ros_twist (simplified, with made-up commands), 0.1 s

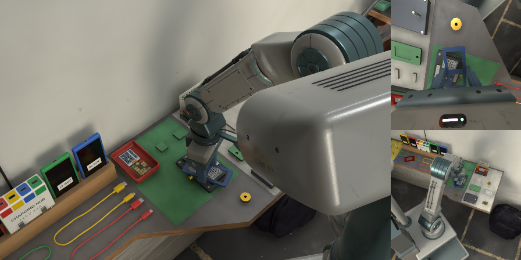R 410 211 53, -1 1 -100, -82 57 1, 48. Base. Camera -244 313 952, 65 -8 -75, -16 -99 -4

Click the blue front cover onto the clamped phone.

twist: {linear: {x: 0.085, y: 0.008, z: -0.006}, angular: {x: -0.08, y: 0.02, z: -0.97}}
gripper: {position: 0.034}
cmd_vel: {linear: {x: 0.000, y: 0.000}, angular: {z: 0.00}}
